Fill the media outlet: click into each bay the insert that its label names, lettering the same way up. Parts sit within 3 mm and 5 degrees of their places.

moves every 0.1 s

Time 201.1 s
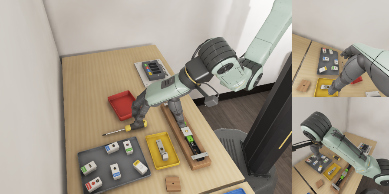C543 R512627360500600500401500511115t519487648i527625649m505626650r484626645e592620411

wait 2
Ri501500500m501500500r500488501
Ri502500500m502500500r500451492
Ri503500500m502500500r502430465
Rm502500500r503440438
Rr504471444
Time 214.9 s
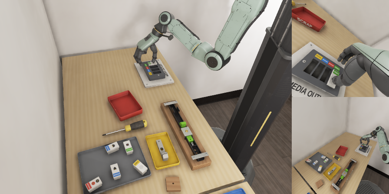C543 R503679522503600501404503473054t519517649i531590650m508589650r487548580e589645479

R497487487499503504500t501512500i500495500m500495500
R494484473500507503500t500501500
R491486460500510502500t500507498i499492499m500492498r500500498
R489491452500512502500t500502500i500498500m500498500r499500500
R488495450499513501500t500506499i500497499m500497499r500500499
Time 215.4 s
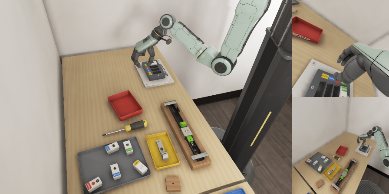C543 R498673503500600501401500489036t520528648i531584650m508583649r486548579e595647470

R488497451499513501500t500499501i500502501m500503501r500500501
R488497454500512501500t500499500i500501500m500501500
R489497455500512501500
R489497455499512501500
R489497455499512501500
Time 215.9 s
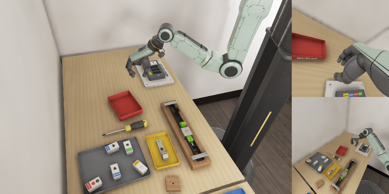C543 R492671477499600501401499513038t519527648i531585650m508584649r486548580e601647466

R489497455500511501500
R489497455500511501500
R489498454499512501500
R488499452499513500500
R487500451499513500500
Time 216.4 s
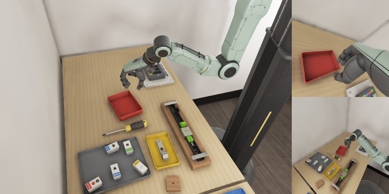C543 R486670452498600501407498536038t519527648i531585650m508584649r486548580e595647464

R486501447500513500500
R486502443500514501500
R486503441500515501500
R486504442499516500500
R485504443499515500500
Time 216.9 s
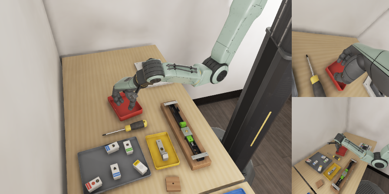C543 R479671423498600502419497559038t519527648i531585650m508584649r486548580e577643450

R485504444500515500500
R487503447500514500500
R489502452500512501500
R490502456499511501500
R490502461499510500500
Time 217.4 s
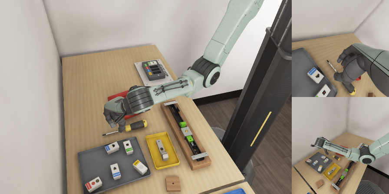C543 R471673393497600503438496579038t520527648i531585650m508584649r486548580e560630428

R491501465500509500500
R491501467500508500500
R493503473499507500500
R495506481499505500500
R498508489
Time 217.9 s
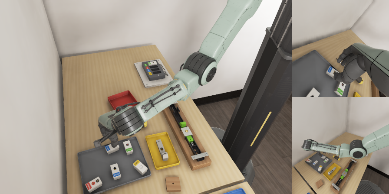C543 R468675379498600504449496586038t520527648i531585650m508584649r486548580e550615413

R500508496500501500500
hold
R500501501
hold
hold
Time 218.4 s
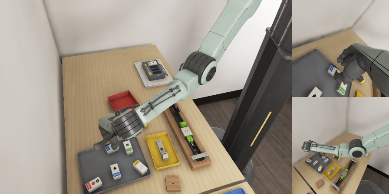C543 R468677378498600504449496586038t520527648i531585650m508584649r486548580e549614412

R500502500
R500506501
R500509501
R500511501499499500500
R500512500
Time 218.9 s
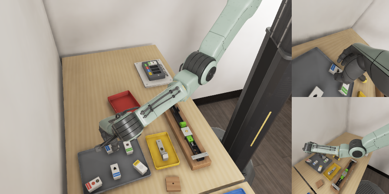C543 R468681379498600503449496586038t520527648i531585650m508584649r486548580e549614412

R501513501500500500500t500501500i500499500m500499500
R500510500t500505500i500496500m500495500
R500506499t500508500i500492500m500492500
R500503500t500511500i500490500m500490500
Rt500502500i500499500m500499500
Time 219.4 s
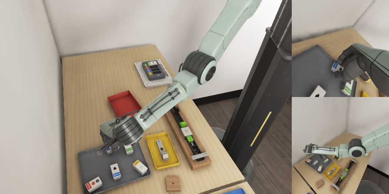C543 R468685378498600503449496586025t520534649i531578650m508577650r486548580e548613412

Rt501509498i499497499m500497499r500500498
Rt502519494i499493497m499493496r500500496
Rt502523492i498489496m499490495
Rt502521493r500500496
R500499500t502522493i498488497m500488496r500500497
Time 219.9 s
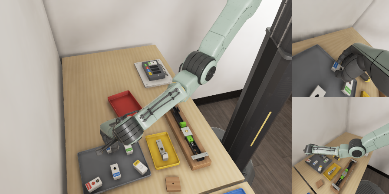C543 R468685379498600503449496586022t520537648i530578649m508577649r486549575e549613412

R500494500r500500497
R500487500i499488497r500501497
R501481503m499489496r500501497
R503477507
R506479517r500501497
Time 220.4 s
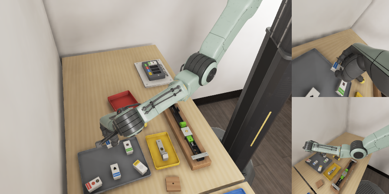C543 R469676381498600503449496586021t520536648i530577650m508576649r486550571e550616414

R509483525500500499500
R512488532
R514493540499500499500r500501498
R516497547
R518497553500501498500
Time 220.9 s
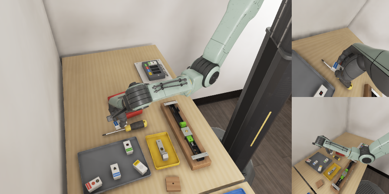C543 R476671402499600501449498586021t520536648i530577650m508576649r486551567e560630429

R520496556500501498500
R520496558499502498500
R521496559500503498500
R521497558500503498500
R521498558500503498500
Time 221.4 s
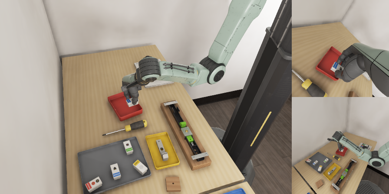C543 R486669430502600499452502588021t520536648i530577650m508576649r486551567e573641447

R520499558500503498500
R520500558500504498500
R520502558500504498500
R520503558500503498500
R520504558500503499500t501522493r500501500
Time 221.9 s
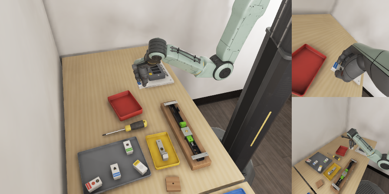C543 R499669465505600497458505590021t520536648i530577649m508576649r486551567e587646460

R521505558500504499500
R521506558500504498500
R520505559500503498500
R520505558500503499500
R519504556500503499500
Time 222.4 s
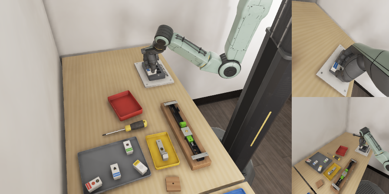C543 R510672496508600494463509593021t519536648i530577649m508576649r486552567e598647465

R517503548500503499500
R513503538501503499500
R508503524
R504503512
R501502505
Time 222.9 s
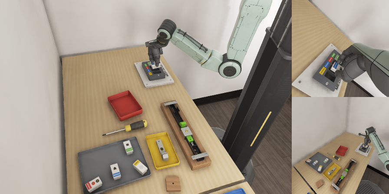C543 R515673511509599493466509594021t519536648i530577649m508577649r486552567e601647466

hold
hold
hold
R499504500500501500500
R499507499
R499508499
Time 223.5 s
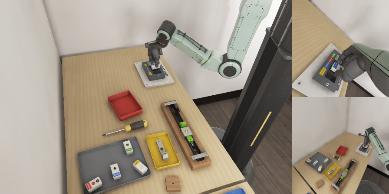C543 R515675511509599494467509594021t519536648i530577649m508576649r486552567e601647466

R500508500
R499505501
R499503501501501500500
R499502500502501501500
R499501499502500502500
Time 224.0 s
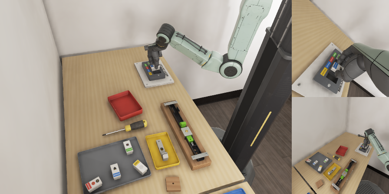C543 R515678511508600495468507594021t519536648i530577649m508576649r486552567e602647465

R500501498504500504500
R502503497506500506500
R503504497506500506500
R503505497505500505500
R501506498503500503500
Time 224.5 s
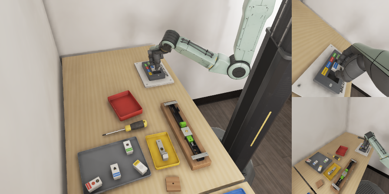C543 R515679510499600504468496595021t519536648i530577649m508577649r486552567e611647464

R501507499
R500505500
R500502500
hold
hold
R500501500t501511497i499494499m500494498
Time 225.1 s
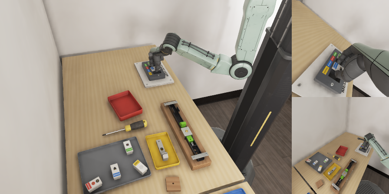C543 R515681510498600505468495595021t519536648i530577649m508577649r486552567e612647463

Rt499500500i500499500m500499500
R500500500t500499500i500501500m500501500
R500498500
R500495499t500500499i500501500m500501500
R500492499t500499500i500501500m500501500
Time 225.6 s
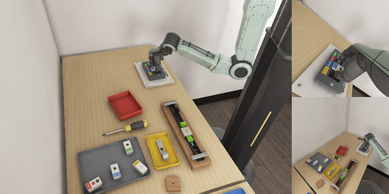C543 R515680510498600505468495595026t519534648i530579650m508578650r486552567e612647463

R501491497499501500500t500495500i500505500m500505500r500500501
R502492495497501499500t500495501i500505500m500505500r500498505
R503495492495501498500t501496500r500499506
R504498490494502498500i500501500r500499506
R503501492495502499500r500499506
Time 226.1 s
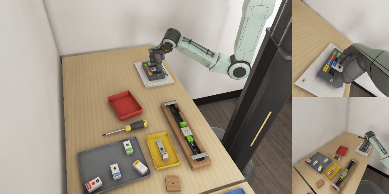C543 R517677507500600500469500595036t519529648i530584650m508583650r486551572e610647464

R502503495496501499500r500499505
R501507497r500498505
R501510499
R501513500
R501517499
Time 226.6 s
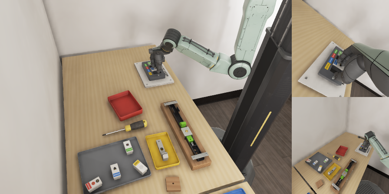C543 R517679505500600496471504596034t520529648i530583649m508582649r486548579e610647464

R501517498i501502501
Ri501503502m501504502
R502516498497500497500i501504502
Rm501505503
R501515498t500497501i501508503m501509503
R501510498t500494501i501513503m501514503
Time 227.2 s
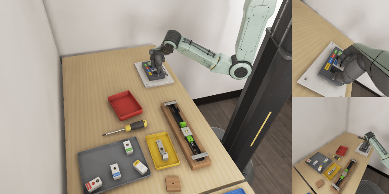C543 R517679506499600498471502596034t519528648i530581649m508581649r486548580e611647464

R501504497t500491500i501519502m501519502
R500496494497499498500t500489500i501524501m500523501
R498488488498498499500i501524500m500520501
R495485474499496499500i500508499m500507500
R494488460500495499500i499495499m500494499
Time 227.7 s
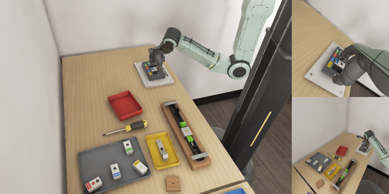C543 R516675499501600496468504595072t519516649i531607650m509607651r486548580e610647464

R493493451500494500500i499491500m500491499
R492496446500493500500i500493500m499493500
R492497444500492500500
R492496442500492500500
R492496440499492500500m500499500
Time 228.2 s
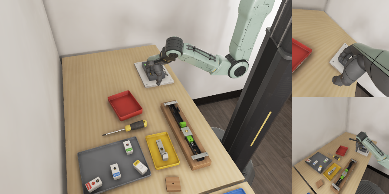C543 R513672473501600498458502591064t519515649i531598650m508598650r486548580e606647466

R491496440499492500500
R491496439500491500500
R491497439500491500500
R491498438499492500500
R491499439499492500500
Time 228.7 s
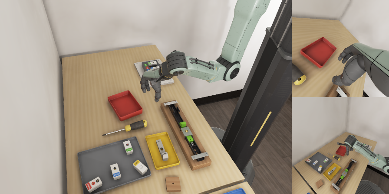C543 R508670436501600500443501582063t519515649i531598650m508597650r486548580e593647459

R491501439500492500500
R491502438500492501500
R491503438499492501500
R491504438499492500500
R491504439499493500500
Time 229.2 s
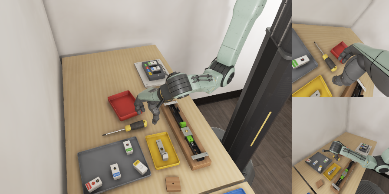C543 R503671403500600501432499573063t519515649i531598650m508597650r486548580e582643443

R491504439500495501500
R491504439500497501500
R491504438499498501500
R491503442499499501500
R492502447
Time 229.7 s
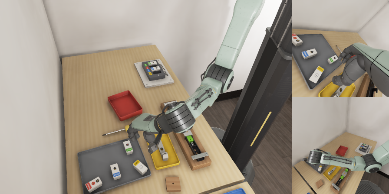C543 R499673370499600502428498569063t519515649i531598650m508597650r486548580e572632421

R494503459
R496505473499500501500
R498507486
R499508495
R499506500
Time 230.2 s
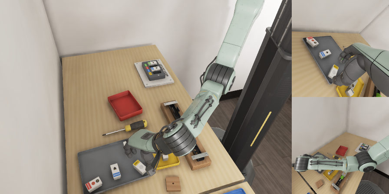C543 R497676357498600502428497569063t519515649i531598650m508597650r486548580e569624410

hold
hold
R500502500
R500505500
R500509501
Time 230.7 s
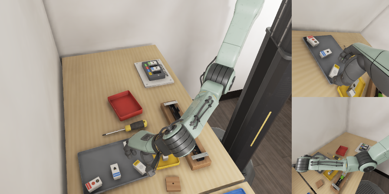C543 R497678357498600501428497569063t519515649i531598650m508597650r486548580e569625411

R500511501
R500512501
R500512500500499500500t500501500i500498500m500498500
R501510500t500505500i500495500m500494500
R500506500t500508500i500491500m500491500
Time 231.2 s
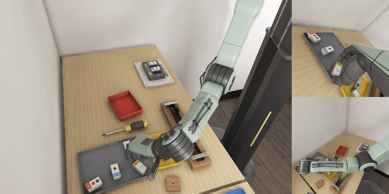C543 R497684357498600502427497569060t519517649i531596650m508595650r486548580e569625411

R500502500t500511500i500490500m500494500
Rt500504500i500495500m500494500
Rt500502499m500497499
Rt501512498i499494499m500493498r500500498
Rt502523495i498489497m500489496r500500496
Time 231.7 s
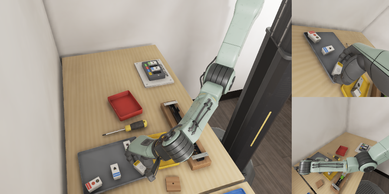C543 R497685357498600502427497569048t519521649i531589650m508588650r486548579e569625411

R500500500t502526494i498488497m500488496
R500499500t502527494i499487497m500487496r500500496
R500494500i499487498r500500497
R500488501r500500497
R501480504r500501497
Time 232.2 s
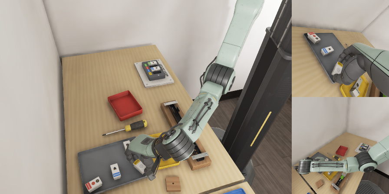C543 R497682357498600501427497569046t520523649i531588650m509588650r487548573e569625411

R501475509500498500500
R502476518500496500500r500501497
R504480527500495500500
R505483533499494500500r500501497
R506488539499492500500
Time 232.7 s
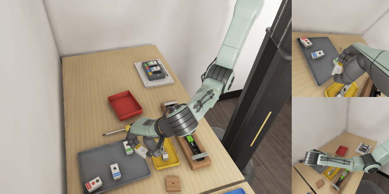C543 R498670368497600500422498563046t519523649i531588650m509588650r486550569e573633422

R506493545499491500500
R507495549499490500500r500502499
R508496554499489500500
R508496557499488500500
R508496560499488500500
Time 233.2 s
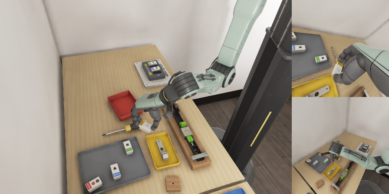C543 R502667395498600496411500546046t519523649i531588650m509588650r486552567e586644446

R509496561499488500500
R509497560498488500500
R508498557498489500500
R507499551499490500500
R506500545500491501500
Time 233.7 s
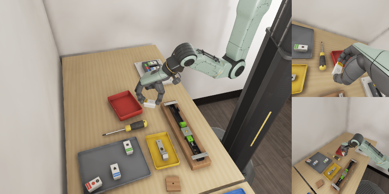C543 R507665427499600492403501525046t519523649i531588650m509588650r486552567e604647466

R506501542500492500500
R506501539499492500500
R505501537499493500500
R505501536500493500500
R505502535500493500500
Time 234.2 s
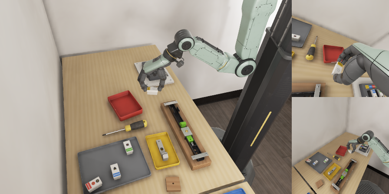C543 R510666448501600490400501510046t519523649i531588650m509588650r486552567e616646467

R505503535499493500500
R504503535499493499500
R504503536500493499500
R505503536500493500500
R505502536499493500500
